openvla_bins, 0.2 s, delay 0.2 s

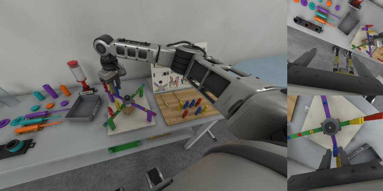R -141 -35 496, 0 71 71, -52 60 -61, 24. L -371 -99 167, 0 71 71, 91 -29 29, 110. Base. Head -24 45. Camera 472, 0 -71 -71

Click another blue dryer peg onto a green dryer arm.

140 115 114 128 124 124 56 128 128 128 128 128 128 255 128 128 128 128 128
